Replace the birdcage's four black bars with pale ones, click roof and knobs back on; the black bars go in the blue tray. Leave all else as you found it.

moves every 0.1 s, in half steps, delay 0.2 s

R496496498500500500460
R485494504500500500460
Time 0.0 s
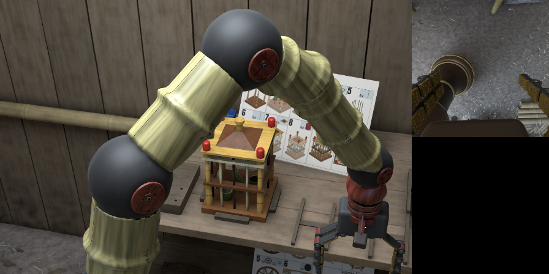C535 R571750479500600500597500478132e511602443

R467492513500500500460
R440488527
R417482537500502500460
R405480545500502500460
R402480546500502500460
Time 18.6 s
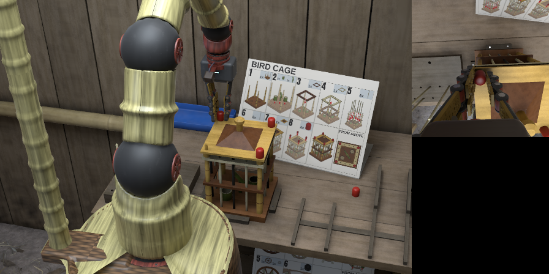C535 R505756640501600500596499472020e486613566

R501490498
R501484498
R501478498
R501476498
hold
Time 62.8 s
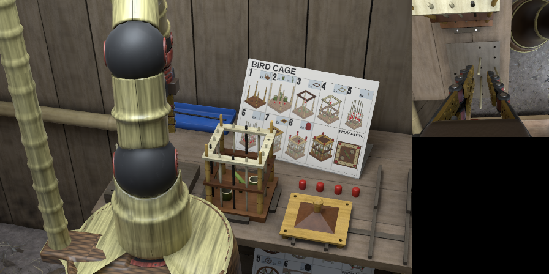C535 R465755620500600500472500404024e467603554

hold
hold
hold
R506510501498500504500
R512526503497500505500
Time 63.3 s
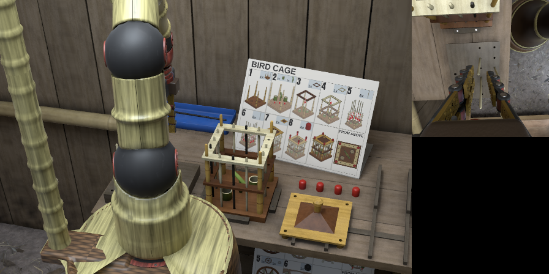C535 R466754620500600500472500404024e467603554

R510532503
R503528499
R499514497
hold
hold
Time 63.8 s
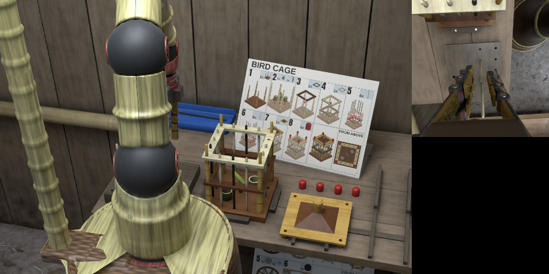C535 R467762621498600498472498404024e468607559

R502496496502500501476
hold
hold
hold
hold
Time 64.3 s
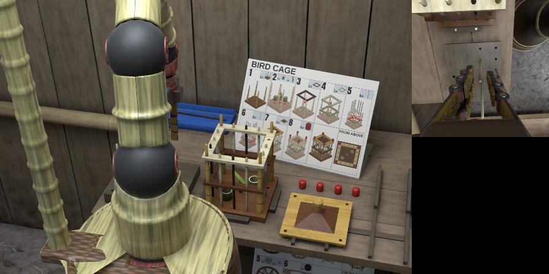C535 R467762621497600499472499404021e468607559

hold
hold
hold
R504494497
R504480497
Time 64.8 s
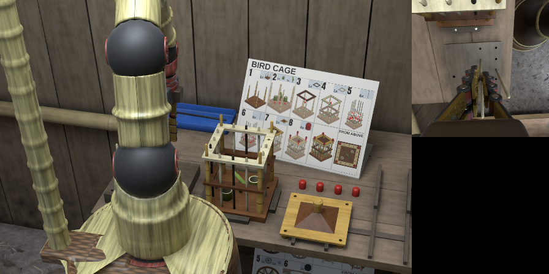C535 R467762621497600499472499404006e468607559

R503460499
R501440498
R504428497
R511418496
R521408497
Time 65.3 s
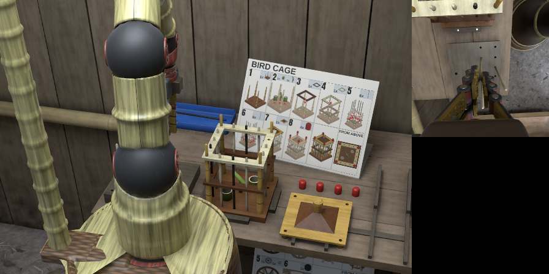C535 R467752621497600500472499404005e468603555

R535404497
R546402496498500499500
R555404496
R561406499
R564410496
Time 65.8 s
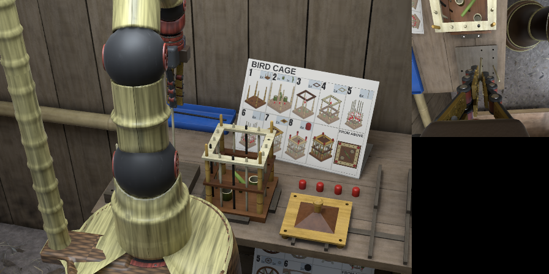C535 R475728621497600500472499404005e471594540

R569414496499500497500
R580426495
R591442496
R603464495
R609484495
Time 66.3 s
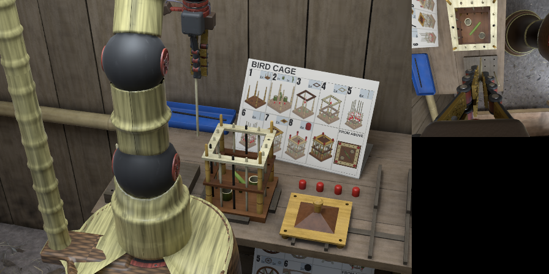C535 R493707620498600500472500404005e475588530

R612496494
R610500494502500496500
R608504493
R604504493
R586504493
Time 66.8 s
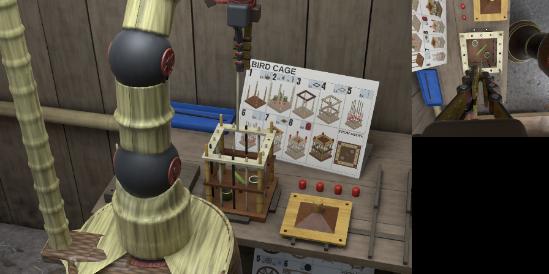C535 R522704619498600500472500404005e483589531

R561502494
R530500497
R508498497
hold
hold
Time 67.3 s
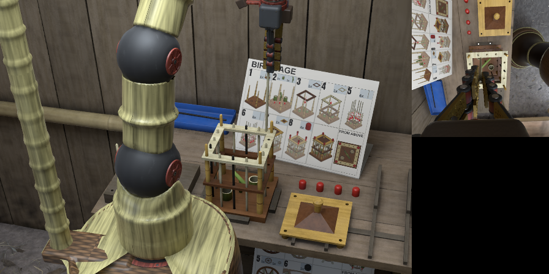C535 R539705618499600500472500404005e491592535

hold
hold
R498498499
R498500499
R496498498
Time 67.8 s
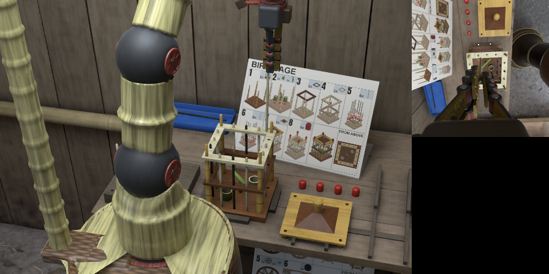C535 R539705618499600500472500404005e491592535

hold
hold
hold
R505510504501500498500
R509522509
